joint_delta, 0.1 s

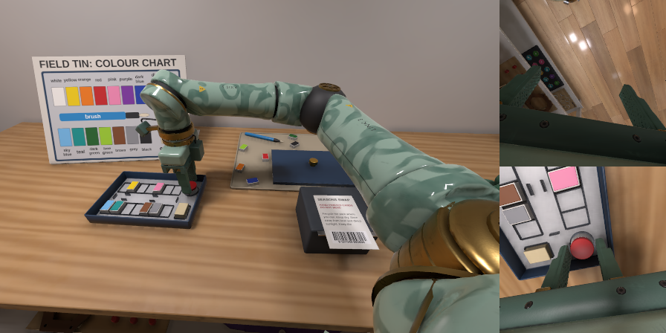R joints 112 43 -87 95 -127 117 -27, 585 -229 34, 0 0 -100, 64 -77 0, 35. L joints 149 82 -102 144 163 -128 110, 338 308 105, -2 0 -100, 0 100 0, 110. Torso joints 146. Base. Head -46 37. Camera 221 -63 368, 55 -57 -61, -72 -69 0

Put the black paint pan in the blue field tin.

R512504500500503512498509 B500500500
